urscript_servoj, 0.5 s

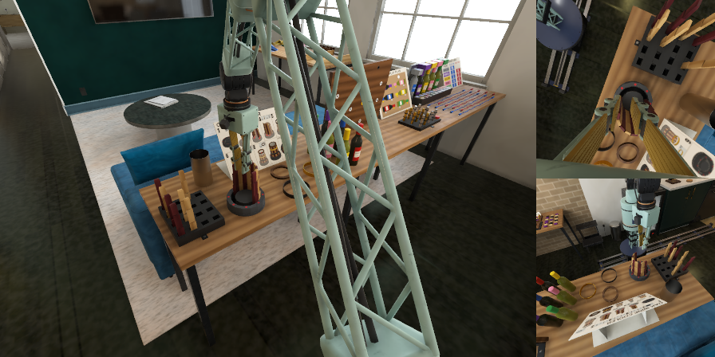R joints 18 38 95 0 46 -122, 800 -257 245, 1 0 -100, 97 24 1, 26. Torso joints 152. Base. Camera 51 159 810, 65 -47 -59, -59 -81 0
servoj([0.3223, 0.6679, 1.6655, -0.0014, 0.8011, -2.1380])
rq_move(218)
set_torso([0.152])
set_base([0.000, 0.000, 0.0000])

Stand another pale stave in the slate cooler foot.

servoj([0.1430, 0.6386, 1.7258, 0.0017, 0.7774, -1.7929])
set_base([0.000, 0.000, -0.0003])
